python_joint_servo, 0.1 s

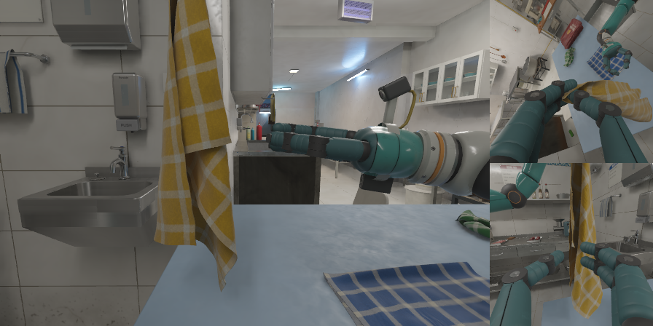R joints 38 39 -21 97 129 -45 21, 500 -45 1091, 21 97 12, 98 -21 0, 22, tips 0 -19 144, 12 20 145, -12 20 145. L joints 95 33 1 59 84 -104 0, 555 83 1368, 19 -84 -52, -57 34 -75, 0, tips 0 0 144, 12 0 146, -12 -6 148. Torso joints 488. Base. Head 0 9. Camera 201 0 1106, 99 0 -15, 0 -100 0
right.servo_j([0.657, 0.676, -0.363, 1.693, 2.250, -0.778, 0.360])
right.gripper.move(0.022)
right.move_thumb(0.000, -0.019, 0.144)
right.move_index(0.012, 0.020, 0.145)
right.move_middle(-0.012, 0.020, 0.145)
left.servo_j([1.663, 0.576, 0.017, 1.030, 1.470, -1.819, -0.008])
left.gripper.move(0.000)
left.move_thumb(0.000, 0.000, 0.144)
left.move_index(0.012, 0.000, 0.146)
left.move_middle(-0.012, -0.006, 0.148)
torso.move(0.488)
base.move(0.000, 0.000, 0.000)
head.move(-0.002, 0.149)

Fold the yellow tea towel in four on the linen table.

right.servo_j([0.683, 0.654, -0.396, 1.699, 2.218, -0.739, 0.383])
right.gripper.move(0.021)
right.move_thumb(0.000, -0.020, 0.145)
right.move_index(0.012, 0.021, 0.146)
right.move_middle(-0.012, 0.021, 0.146)
left.servo_j([1.664, 0.576, 0.018, 1.027, 1.471, -1.820, -0.011])
left.move_thumb(0.000, -0.023, 0.130)
left.move_index(0.012, 0.020, 0.135)
left.move_middle(-0.012, 0.016, 0.136)
